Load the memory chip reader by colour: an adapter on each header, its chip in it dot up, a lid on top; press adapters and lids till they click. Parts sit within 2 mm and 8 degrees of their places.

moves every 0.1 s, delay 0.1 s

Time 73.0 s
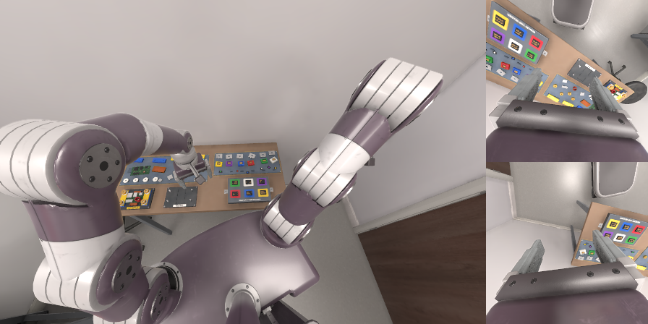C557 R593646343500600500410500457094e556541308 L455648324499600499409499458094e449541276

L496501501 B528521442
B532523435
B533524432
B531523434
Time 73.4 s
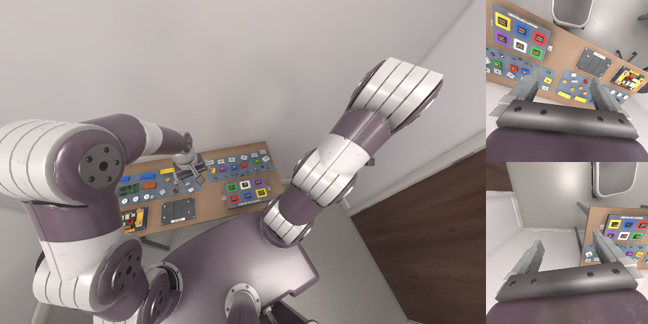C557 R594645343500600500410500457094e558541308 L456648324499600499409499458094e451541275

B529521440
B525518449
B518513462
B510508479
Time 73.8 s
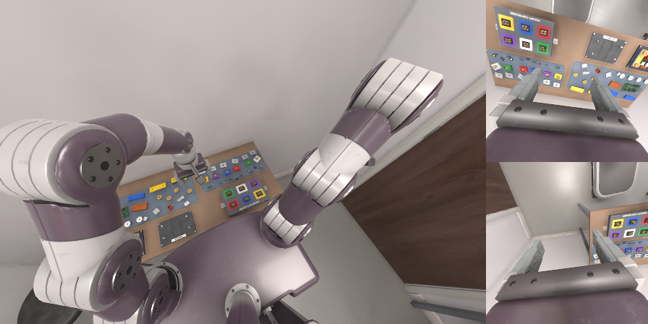C557 R594646343500600500410500457094e559541307 L456648324499600499409499458094e451541275

hold
hold
hold
hold
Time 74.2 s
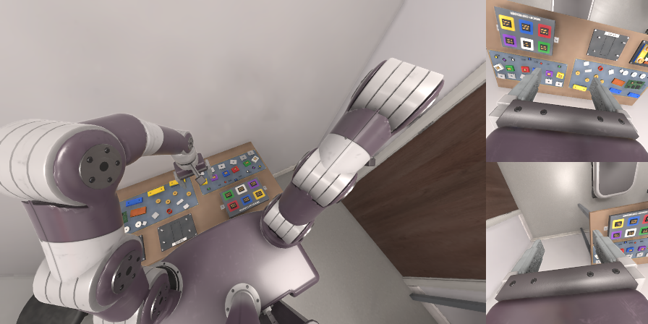C557 R594646343500600500410500457094e558541307 L456648324499600499409499458094e450541276

hold
hold
hold
hold
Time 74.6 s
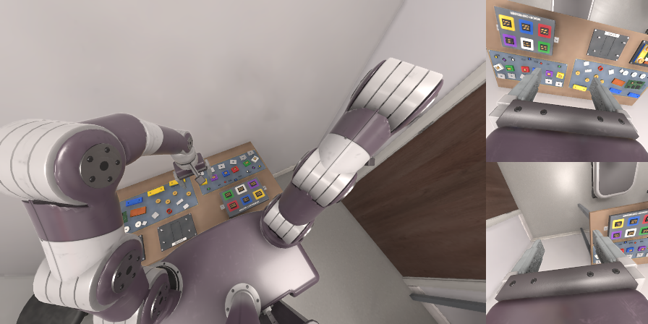C557 R594646343500600500410500457094e558541306 L456648324499600499409499458094e450541276

hold
R492499501 L496499497
R483500504 L492499495
R474500507 L488500493
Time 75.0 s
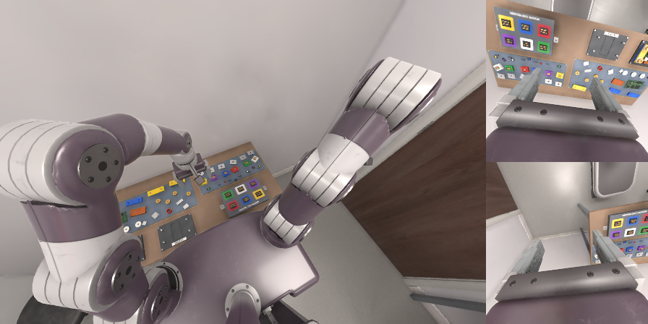C557 R591646344500600500410500457094e556541307 L454648323499600499409499458094e449541276

R466500509 L485500491
R458500511 L482499489
R452501513 L479499487
R450501514 L478500486
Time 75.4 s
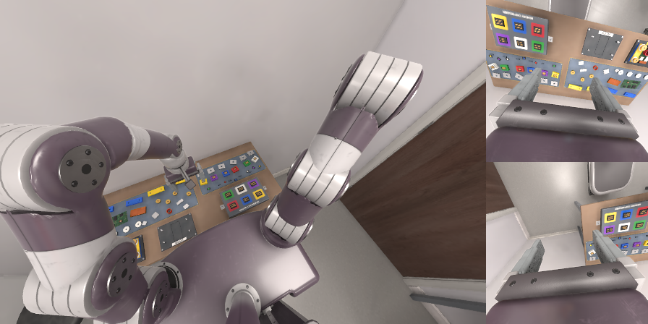C557 R576646349501600500410500457094e550539308 L448648319500600499409500458094e447540274

R450501515 L478500486
R450501515 L479499487
R450502514 L479499487
R449502514 L478499487
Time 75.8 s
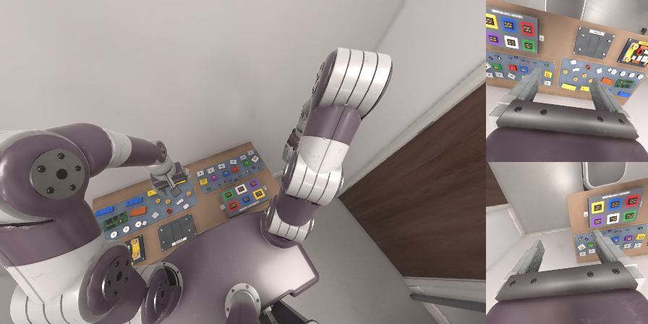C557 R554647356501600500410501457094e541539310 L439648314500600499409500458094e443538270

R449501514 L478500486
R449501515 L478500486
R450501515 L479499486
R450501515 L479499487500500501500
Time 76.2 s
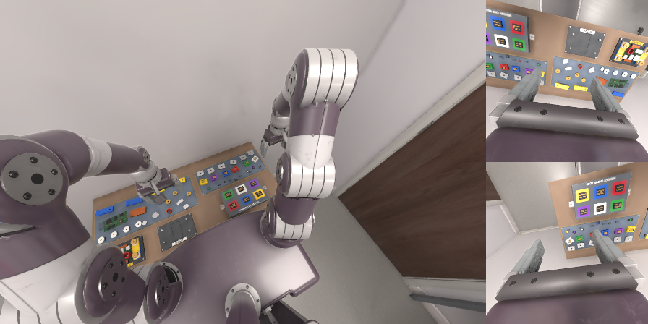C557 R532648363501600500410501457094e532540315 L430648308500600499409500458094e440537267

R450501515 L479499487
R451501514 L479500487
R450502515 L479500486
R450502515 L479499486
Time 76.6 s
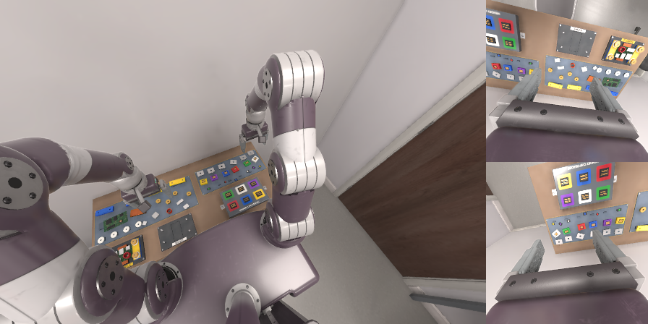C557 R510649369501600500410501457094e522543320 L420648303500600499409500458094e436536264

R451501514 L479499487
R457500512 L482499488
R466501510 L486499491
R476500508 L491499493
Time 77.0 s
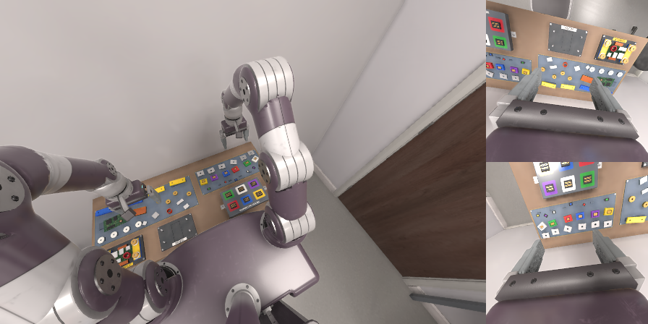C557 R490650375501600500410500457094e512548325 L412648298500600500409500458094e434536261

R486500505 L495499495
R494500502 L498499497
hold
hold
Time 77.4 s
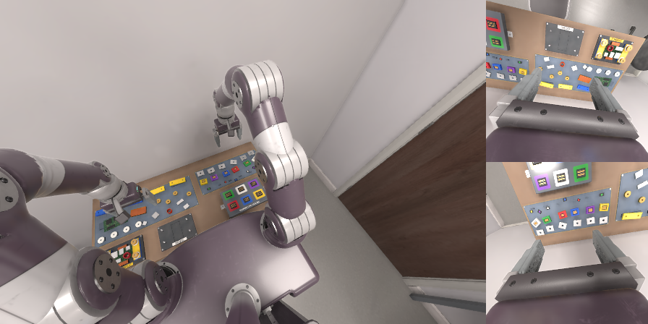C557 R484650377500600500410500457094e508551327 L410648296500600499409499458094e433536260

hold
hold
hold
R501498498 L501499499
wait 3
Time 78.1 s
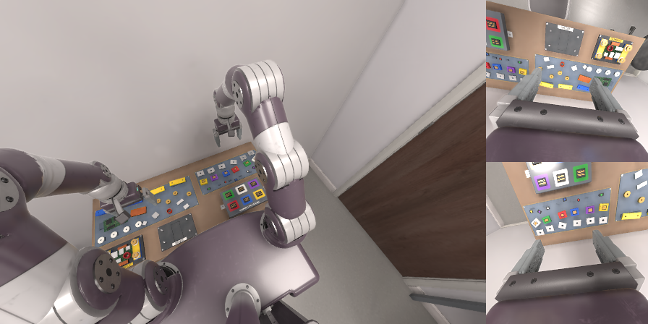C557 R484650377500600500410500457094e509551327 L410648296500600499409499458094e433536260

hold
R500503499e499503501 L500502499e500503501
R500508499e499509501 L501508499e500508501
R501514499e500515500 L501514499e500515501
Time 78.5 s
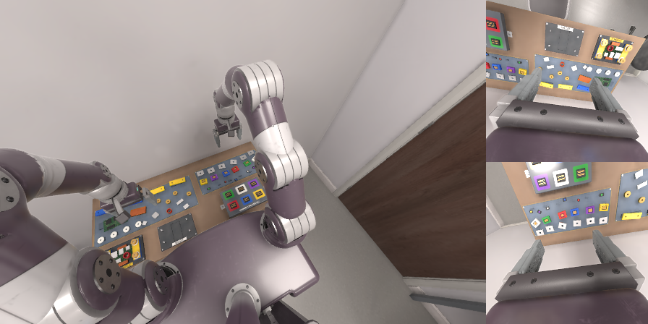C557 R484651377500600500410500457094e508551327 L410648296500600499409499458094e433536260

R501519499e499519501 L501520499e499519502
R501522500e499521502 L500522499e498520504
R500520500e499520502 L500520499e499519502
R500518499e499519501 L501518499e500518500
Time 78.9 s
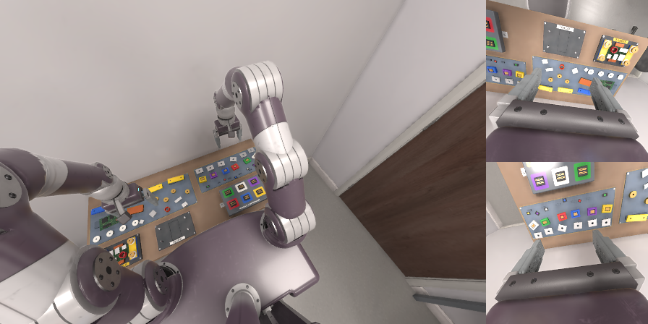C557 R484652377500600500410500457094e508551328 L410650296500600499409499458094e432536262

R501516498e500518500 L501516498e500518500
R501517499e500518500 L500517498e500518501
R501517499e499519501 L500518499e500518501
R500517499e499518500 L501517500e500518500
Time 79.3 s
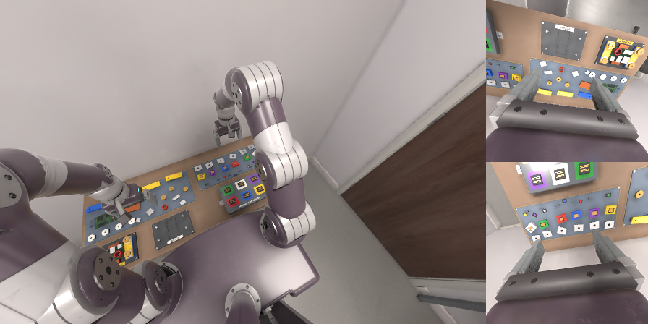C557 R484652377500600500410500457094e508551328 L410650296500600499409499458094e432536262

R500516499e500518500 L501515500e501517500
R501517499e499519500 L500517499e500518500
R501518499e499519501 L500519499e499519501
R500517499e499518500 L501517499e500518500
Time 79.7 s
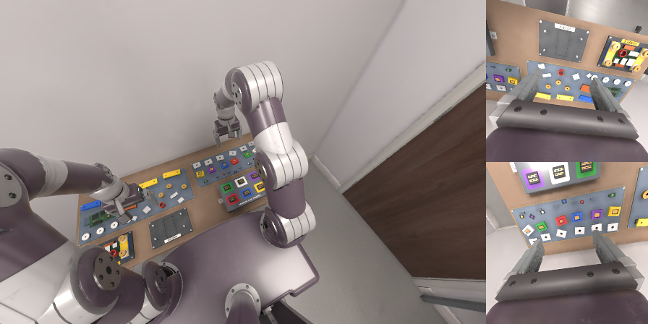C557 R484652377500600500410500457094e508551328 L410650296500600499409499458094e432536262

R500516499e500518500 L501516499e501517499
R501516499e500518500 L500517499e500518500
R501517499e500519500 L500518499e500519501
R500518499e499519500 L501517499e500518500
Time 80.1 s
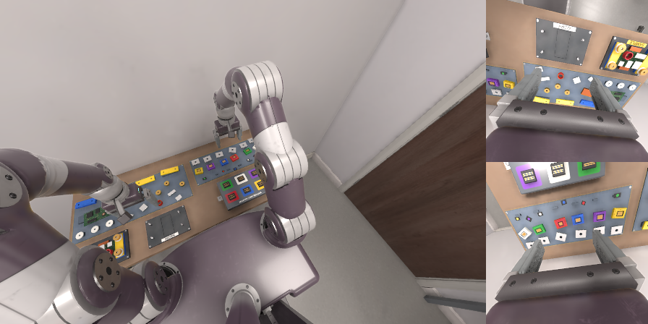C557 R484652377500600500410500457094e508551328 L410650296500600499409499458094e432536262

R500516499e500518500 L501515499e501518498
R501509500e501514498 L500509499e503515496
R501503499
L501500499
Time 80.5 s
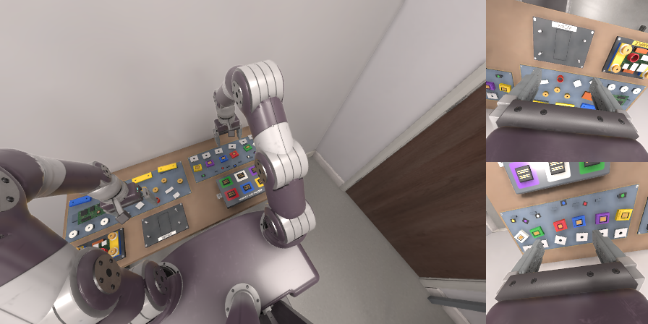C557 R484650377500600500410500457094e508551327 L410648296500600499409499458094e433536260

hold
hold
hold
hold
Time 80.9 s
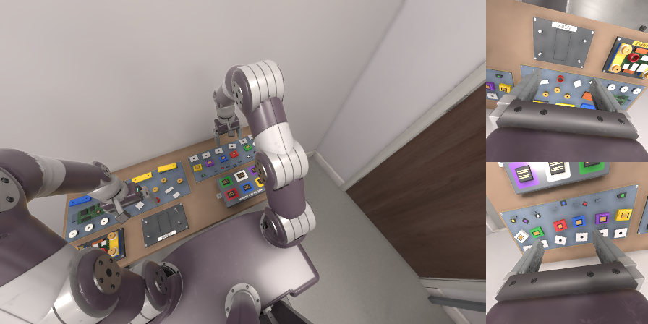C557 R484651377500600500410500457094e508551327 L410648296500600499409499458094e433536260

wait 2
R497509499500500500460
R493520498500499500460
R489532497501498500460
R486541497501498500488
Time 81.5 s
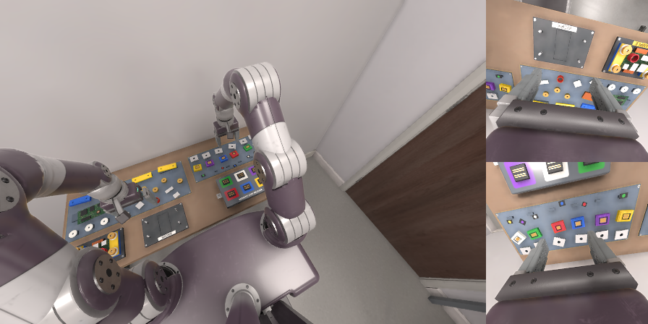C557 R482655377500600500410500456061e507553329 L410648296500600499409499458094e432536260

R485544497500498500500
R487540497
R491531497
R494519498
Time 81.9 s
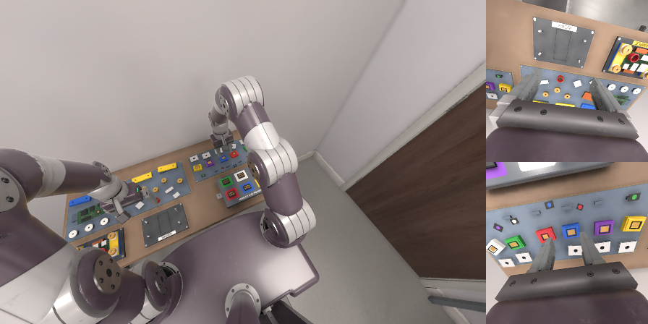C557 R476674376501600499411500454049e500565335 L410648296500600499409499458094e433536260

R497509498
hold
hold
hold
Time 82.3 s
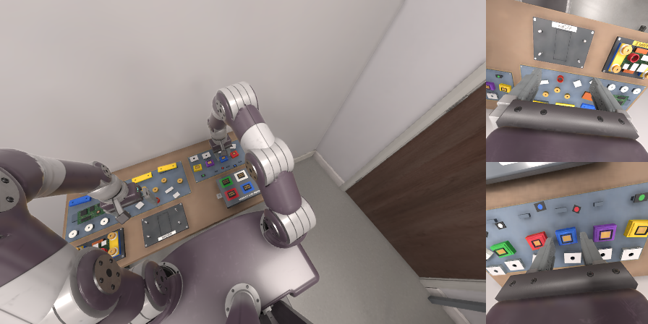C557 R475679375500600500411500454049e497568337 L410648296500600499409499458094e433536260

hold
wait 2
R501504499501499500500
R501508499501498501500
R501509499
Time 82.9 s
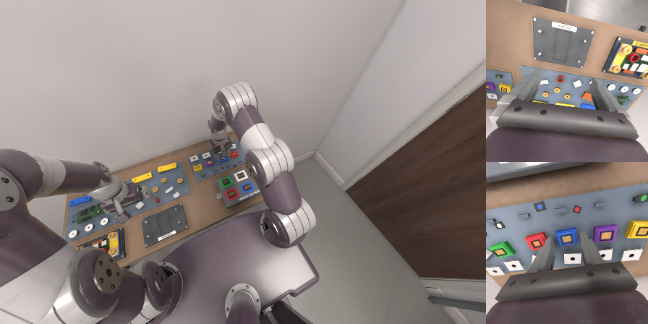C557 R475681375500600501412500453049e497569337 L410648296500600499409499458094e433536260

R501508500500500500500
R501507500
R500505499
hold
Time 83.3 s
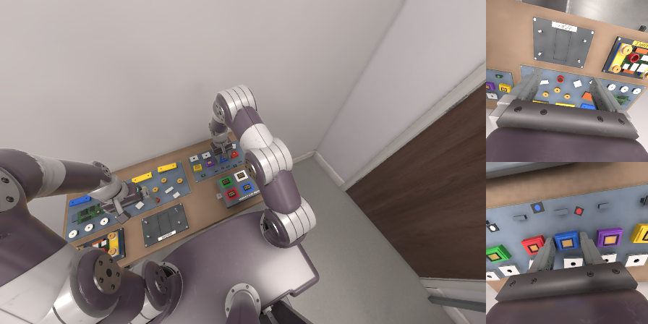C557 R475684375500600500412500452049e497571338 L410648296500600499409499458094e433536260

hold
R501499499500500500478
hold
hold
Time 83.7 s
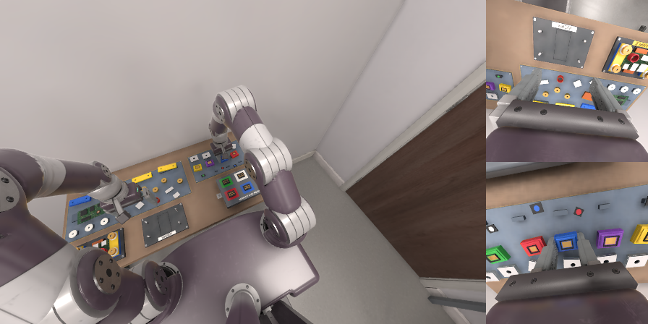C557 R475685375500600500412500452039e497572339 L410648296500600499409499458094e433536260

hold
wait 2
R503494496
R507490491
R513488482
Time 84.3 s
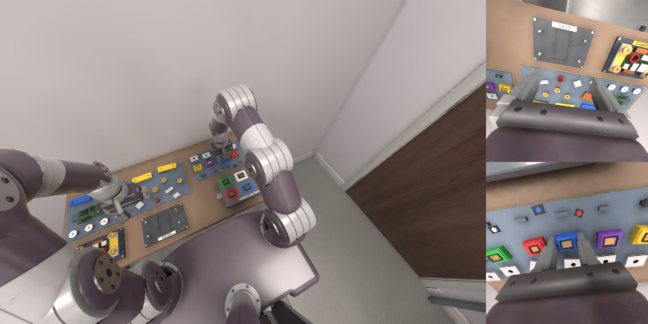C557 R476683374500600501412500452039e497571338 L410648296500600499409499458094e433536260

R518487474
R524487466500501500500
R528488461500502500500
R529489459
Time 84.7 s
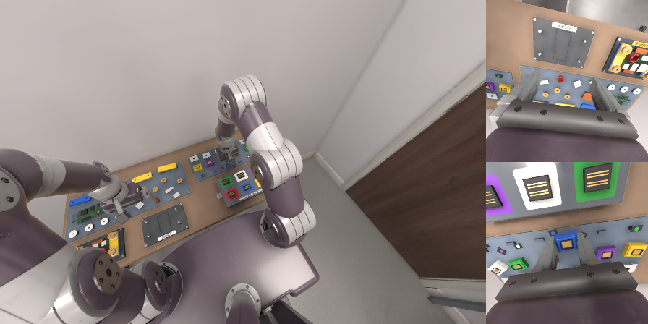C557 R484678362499600502412500453039e501561332 L410648296500600499409499458094e433536260

R530490458499501499500
R530492457499502499500
R529494458
R526497464499501500500
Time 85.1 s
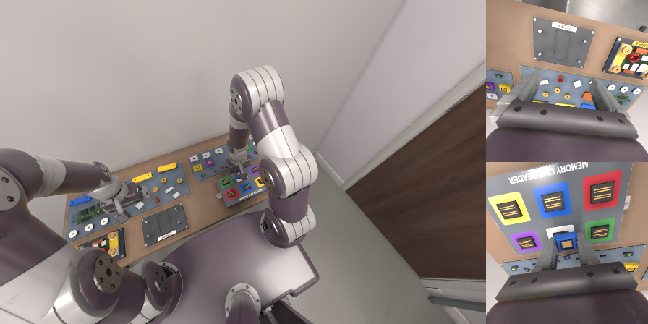C557 R497674344500600502410500456039e508552324 L410648296500600499409499458094e432536261

R521499471499501500500
R514502480
R509504487
hold
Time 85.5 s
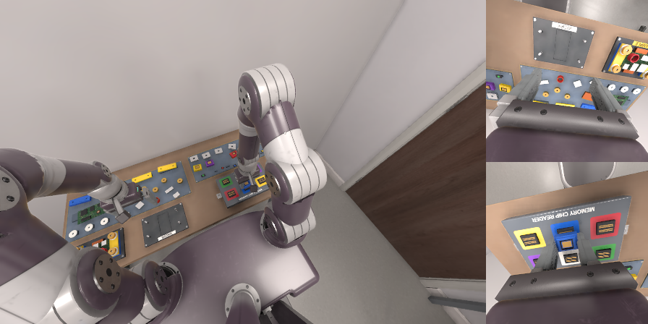C557 R505675333499600501410500456039e512549320 L410648297500600499409499458094e432536261

R501500498
hold
hold
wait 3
R500503500
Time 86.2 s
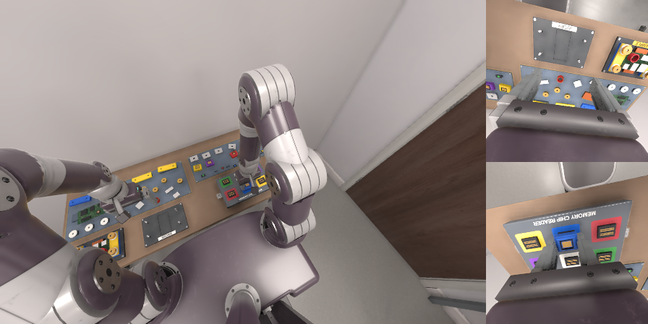C557 R506675332500600501410500456039e512549320 L410648296500600499409499458094e432536261

R500507500500501500500e497507504
R501508500e497508504
R501507499e497507505
R500508499e497507505 Le500499500
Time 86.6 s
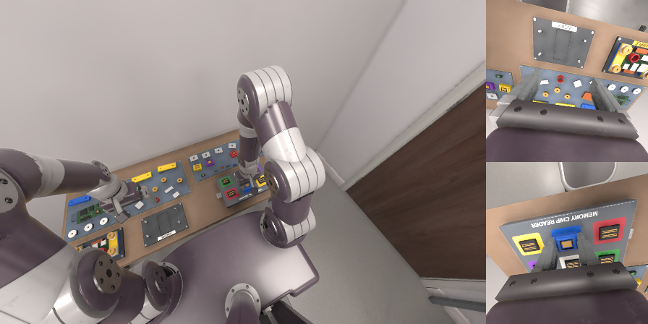C557 R506677333500600501410500457039e511551321 L410648296500600499409499458094e433536260

R500511499e496510507
R501510499e498510504 Le500500500
R501511499e499511503 Le500499500
hold
